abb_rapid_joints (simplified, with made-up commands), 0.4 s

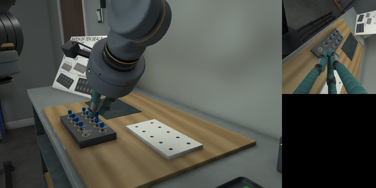R joints 31 11 30 131 17 73 -96, 397 -50 103, -2 74 -67, -3 67 74, 13. Torso joints 762. Base. Camera 223 -592 278, 47 85 -25, 87 -49 -4
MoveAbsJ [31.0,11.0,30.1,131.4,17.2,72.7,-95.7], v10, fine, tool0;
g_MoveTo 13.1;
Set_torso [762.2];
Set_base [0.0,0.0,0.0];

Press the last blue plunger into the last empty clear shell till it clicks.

MoveAbsJ [32.7,12.8,39.3,134.9,20.6,71.7,-106.0], v100, fine, tool0;
g_MoveTo 8.5;
